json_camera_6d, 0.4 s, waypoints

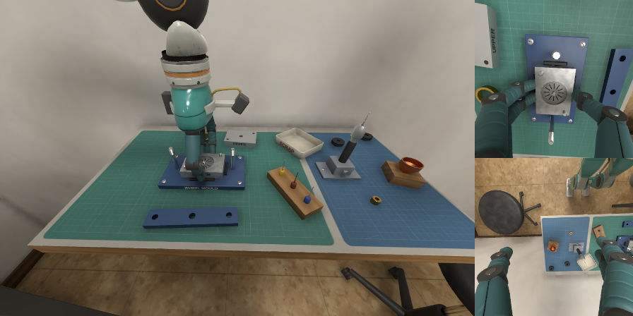R 320 -90 67, 0 76 65, -100 0 0, 126, tips 0 -75 146, 12 74 147, -12 74 147. L -66 6 314, 0 75 66, -2 66 -75, 50, tips 0 34 145, 12 -33 146, -12 -33 147. Base. Head 0 40. Camera 241, 0 -76 -64
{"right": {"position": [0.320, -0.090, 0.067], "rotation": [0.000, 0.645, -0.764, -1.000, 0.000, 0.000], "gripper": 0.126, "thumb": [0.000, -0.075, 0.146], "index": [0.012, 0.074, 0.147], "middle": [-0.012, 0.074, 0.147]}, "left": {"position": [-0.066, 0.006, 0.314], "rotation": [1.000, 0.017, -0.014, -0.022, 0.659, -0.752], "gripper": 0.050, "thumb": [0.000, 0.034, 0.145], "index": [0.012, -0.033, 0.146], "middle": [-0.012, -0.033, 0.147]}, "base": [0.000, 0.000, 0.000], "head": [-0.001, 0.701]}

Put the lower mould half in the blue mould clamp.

{"right": {"position": [0.320, -0.090, 0.067], "rotation": [0.001, 0.646, -0.764, -1.000, 0.000, -0.001], "gripper": 0.126, "thumb": [0.000, -0.075, 0.146], "index": [0.012, 0.074, 0.147], "middle": [-0.012, 0.074, 0.147]}, "left": {"position": [-0.066, 0.009, 0.317], "rotation": [1.000, 0.018, -0.014, -0.023, 0.660, -0.751], "gripper": 0.036, "thumb": [0.000, 0.028, 0.144], "index": [0.012, -0.028, 0.146], "middle": [-0.012, -0.028, 0.146]}, "base": [0.000, 0.000, 0.000], "head": [-0.001, 0.701]}
